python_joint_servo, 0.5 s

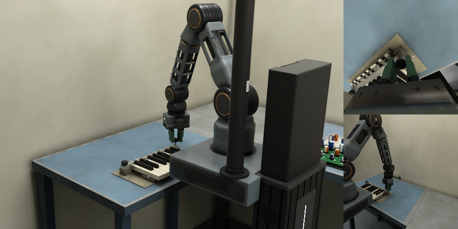R joints 12 28 132 -1 20 -161, 383 -71 71, 1 -1 -100, -51 -86 0, 24. Torso joints 589. Base. Camera -786 1279 735, 63 -71 -30, -75 -67 2
arm.servo_j([0.215, 0.489, 2.299, -0.013, 0.345, -2.808])
arm.gripper.move(0.024)
torso.move(0.589)
base.move(0.000, 0.000, 0.000)

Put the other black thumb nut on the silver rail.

arm.servo_j([0.214, 0.522, 2.292, -0.013, 0.318, -2.807])
arm.gripper.move(0.000)
